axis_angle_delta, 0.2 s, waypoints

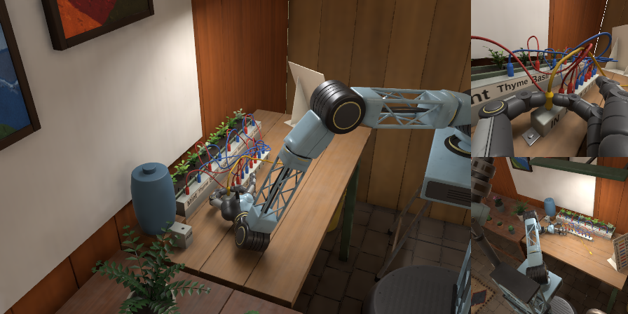R 789 281 858, 68 -74 -1, -74 -68 0, 8, tips 0 -18 157, 30 95 176, 0 14 158, -30 94 176. Base. Camera 168 1403 1750, 40 -76 -51, -90 -44 -3

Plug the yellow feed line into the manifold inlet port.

position: 0.0 -0.1 -1.0; rotation: -0.55 0.74 0.40 0.1; gripper: 0.0; thumb: 0.0 1.2 -0.7; index: 0.0 0.0 0.0; middle: 0.0 -1.9 -1.1; ring: 0.0 0.0 0.0
base: 0.0 0.0 0.0
